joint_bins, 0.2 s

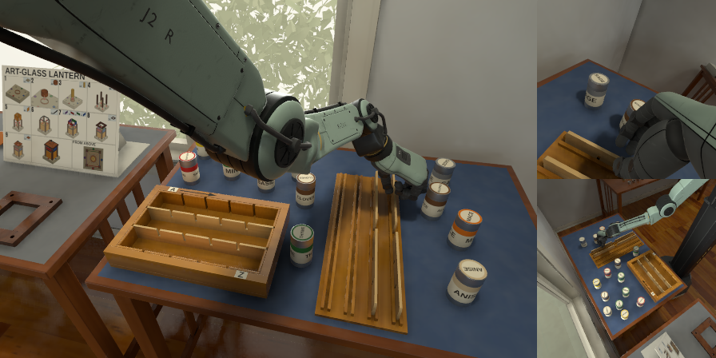R joints 10 33 41 -38 -53 91, 740 -209 69, 24 5 -97, 19 -98 0, 14, tips 20 40 149, 31 73 150, 8 73 150, -14 49 80. Torso joints 819. Base. Camera 18 -219 622, 71 36 -61, 43 -90 -3

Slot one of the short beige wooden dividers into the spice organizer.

128 135 107 121 139 140 30 128 129 128 128 128 128 128 128 128 128 128 128 128 128 128 128
